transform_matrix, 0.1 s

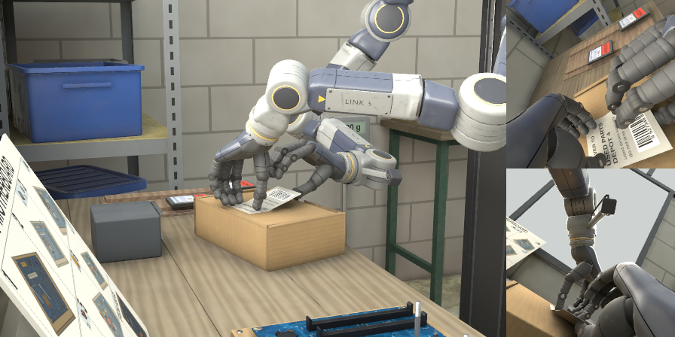R 489 -6 932, 88 2 -47, 47 1 88, 32, tips 15 21 124, 21 68 125, 4 69 125, -12 68 121, -28 71 109. L 566 -7 910, 0 -2 -100, -22 97 -2, 35, tips 15 -22 124, 21 -72 125, 4 -72 125, -12 -72 122, -28 -75 109. Base. Camera 1116 977 1186, -49 -85 -19, -87 50 -1
right matrix: -0.027 0.466 0.885 0.489 1.000 0.013 0.024 -0.006 -0.001 0.885 -0.466 0.932; gripper: 0.032; thumb: 0.015 0.021 0.124; index: 0.021 0.068 0.125; middle: 0.004 0.069 0.125; ring: -0.012 0.068 0.121; little: -0.028 0.071 0.109
left matrix: -0.975 -0.222 0.003 0.566 -0.222 0.975 -0.016 -0.007 0.000 -0.017 -1.000 0.910; gripper: 0.035; thumb: 0.015 -0.022 0.124; index: 0.021 -0.072 0.125; middle: 0.004 -0.072 0.125; ring: -0.012 -0.072 0.122; little: -0.028 -0.075 0.109
base: 0.000 0.000 0.000

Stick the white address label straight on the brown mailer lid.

right matrix: -0.028 0.467 0.884 0.486 1.000 0.014 0.025 -0.006 0.000 0.884 -0.467 0.932; thumb: 0.014 0.022 0.124; index: 0.021 0.069 0.125; ring: -0.012 0.069 0.121; little: -0.027 0.070 0.109
left matrix: -0.975 -0.223 0.001 0.566 -0.223 0.975 -0.019 -0.006 0.003 -0.019 -1.000 0.903; gripper: 0.034; thumb: 0.015 -0.024 0.124; index: 0.021 -0.072 0.126
